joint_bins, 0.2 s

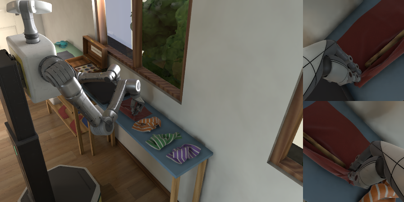R joints 20 13 -27 101 16 -100 29, 549 -155 42, -42 -5 -91, 90 10 -42, 0, tips 19 51 131, 23 61 137, 6 52 133, -11 46 60. L joints 30 14 -46 96 23 -97 49, 550 48 40, -42 4 -91, -90 9 42, 0, tips 17 -41 136, 26 -53 135, 7 -52 136, -11 -46 60. Torso joints 812. Base. Camera -284 -1373 1137, 52 65 -56, 79 -61 3

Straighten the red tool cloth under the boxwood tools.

128 128 128 128 128 128 128 0 128 128 128 128 128 128 128 128 128 128 128 128 128 128 128 128 128 128 128 1 128 128 128 128 128 128 128 128 128 128 128 128 128 128 128 128
